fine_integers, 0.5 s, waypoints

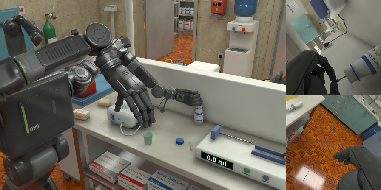R 472 39 393, 0 0 -100, 100 0 0, 96, tips 15 -12 123, 21 106 124, 4 106 125, -13 107 122, -28 104 102. L 366 710 140, 50 86 -14, -86 50 0, 0, tips 18 -37 106, 20 -52 108, 6 -44 63, -10 -42 57, -22 -42 52. Camera 893 -465 750, -55 72 -42, 80 60 -3
47192,3862,39315,22207,22214,-31,9600,1492,-1201,12307,2112,10562,12425,393,10631,12533,-1256,10666,12163,-2816,10434,10224,36598,71018,14032,-8861,15358,7659,0,1796,-3675,10589,2021,-5189,10767,640,-4450,6299,-1001,-4231,5671,-2169,-4151,5164

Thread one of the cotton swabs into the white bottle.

47185,3851,39323,22216,22213,-18,9600,1492,-1200,12307,2112,10562,12425,393,10631,12533,-1256,10666,12164,-2816,10434,10224,36562,71030,12393,-8881,15376,7676,52,1799,-3573,10595,2014,-5290,10768,638,-4452,6290,-1001,-4231,5571,-2177,-4154,5241
